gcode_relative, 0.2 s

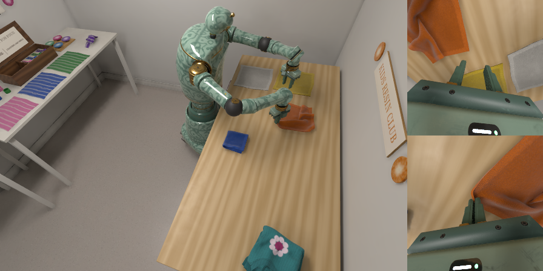R 587 -239 840, 0 0 -100, 70 71 0, 3. L 597 -15 943, 0 1 -100, -79 62 0, 41. Base. Camera 546 -1183 1894, -27 54 -80, 94 34 -8

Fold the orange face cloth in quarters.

T1 G91 G1 X-17.8 Y-9.4 Z-0.4 A0.1 B-0.2 C-1.2 S1.4
T2 G91 G1 X0.5 Y-10.9 Z-8.6 A0.1 B0.2 C-4.1 S41.3
